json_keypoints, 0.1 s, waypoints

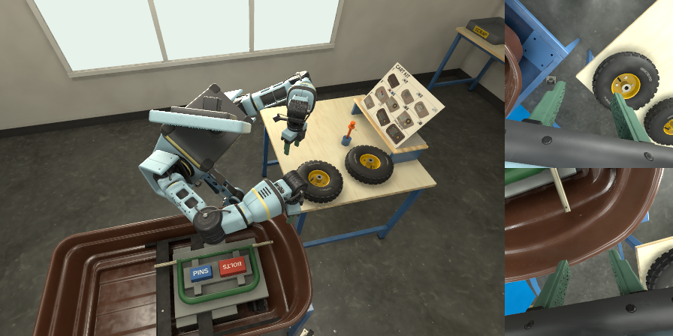R 547 -106 262, -2 1 -100, -65 76 1, 52. L 430 144 356, 1 0 -100, 21 98 0, 60. Base. Camera 716 -657 1227, -33 54 -77, 85 52 0
{"right": {"points": [548.5, -106.5, 381.9, 570.1, -133.0, 261.4, 523.3, -78.4, 262.5]}, "left": {"points": [429.5, 144.8, 475.5, 438.9, 183.6, 355.5, 421.8, 105.3, 355.6]}, "base": [0.0, 0.0, 0.000]}

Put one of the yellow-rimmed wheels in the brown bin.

{"right": {"points": [547.8, -106.4, 382.6, 570.1, -132.9, 262.2, 523.1, -78.5, 263.0]}, "left": {"points": [429.1, 144.7, 475.7, 438.7, 183.5, 355.7, 421.1, 105.3, 355.8]}, "base": [5.0, 10.7, 0.187]}
